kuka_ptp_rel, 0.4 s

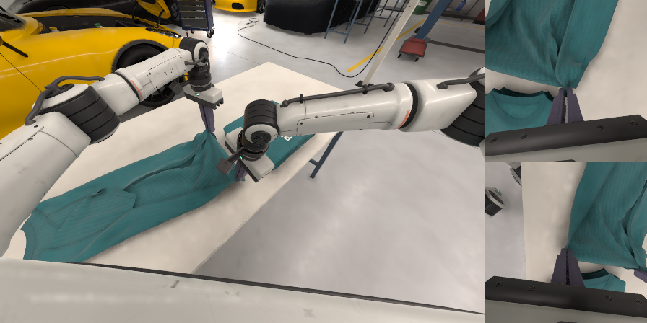R joints 95 13 -104 103 81 -66 -42, 428 45 72, 19 18 -97, 68 68 26, 2. L joints 83 16 -77 44 -102 93 0, 626 183 88, -1 -1 -100, 47 88 -1, 6. Torso joints 342. Base. Head 6 52. Camera 145 7 504, 62 6 -78, 10 -100 0

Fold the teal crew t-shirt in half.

R: GRIP(4.6)
L: PTP_REL {A1 0.74, A2 -0.97, A3 -0.02, A4 -2.91, A5 -0.18, A6 0.07, A7 0.13}
L: GRIP(6.9)
